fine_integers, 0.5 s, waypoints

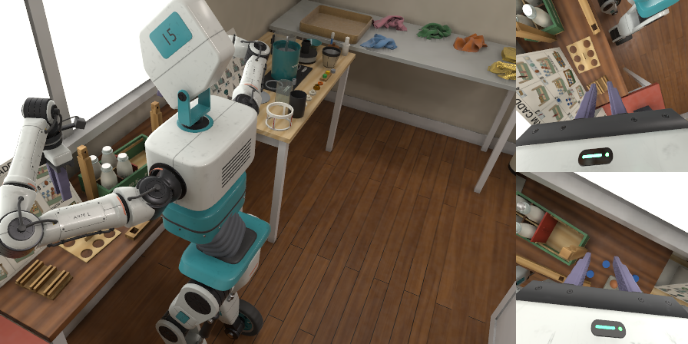R 477 -384 265, 26 10 -96, 32 -95 -1, 54. L 310 290 323, 0 0 -100, -96 28 0, 26. Base. Camera -527 883 1184, 31 -70 -64, -89 -45 6
47736,-38445,26539,-30150,-4877,-4177,5428,31023,28995,32275,-18886,25071,-24,2578,0,0,0

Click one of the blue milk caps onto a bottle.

45749,-53686,12915,-31301,2018,-1389,5428,31022,29006,32262,-18885,25069,-13,2579,-1,2,2
